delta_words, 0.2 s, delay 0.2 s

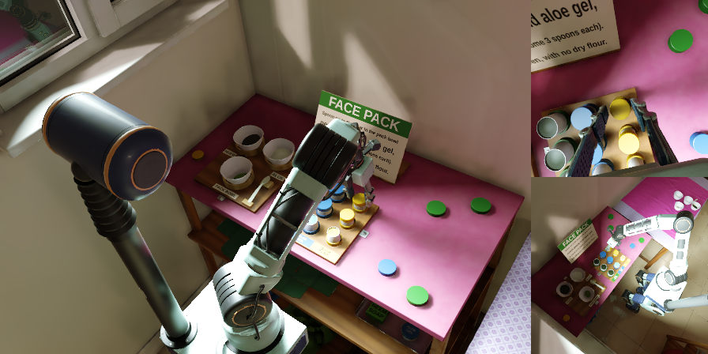R 127 1093 932, 14 98 16, 78 -1 -63, 51. Base. Camera 1146, -10 72 69, 99 13 0

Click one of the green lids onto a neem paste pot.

R right 1 up 5 tipaway 0 close 1
